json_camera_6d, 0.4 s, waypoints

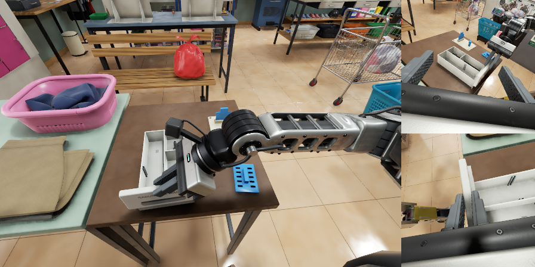R -85 112 358, -75 54 39, -15 -70 70, 13. L -315 29 216, 74 -27 62, 65 54 -54, 110. Base. Head -14 45. Camera 1255, 0 -71 -71
{"right": {"position": [-0.085, 0.112, 0.358], "rotation": [-0.649, -0.461, -0.605, -0.150, -0.702, 0.696], "gripper": 0.013}, "left": {"position": [-0.315, 0.029, 0.216], "rotation": [0.185, -0.796, -0.576, 0.649, 0.539, -0.537], "gripper": 0.110}, "base": [0.000, 0.000, 0.000], "head": [-0.243, 0.787]}

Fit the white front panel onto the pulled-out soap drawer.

{"right": {"position": [-0.085, 0.126, 0.372], "rotation": [-0.650, -0.460, -0.605, -0.150, -0.702, 0.696], "gripper": 0.000}, "left": {"position": [-0.315, 0.029, 0.216], "rotation": [0.185, -0.796, -0.576, 0.649, 0.539, -0.537], "gripper": 0.110}, "base": [0.000, 0.000, 0.000], "head": [-0.242, 0.786]}
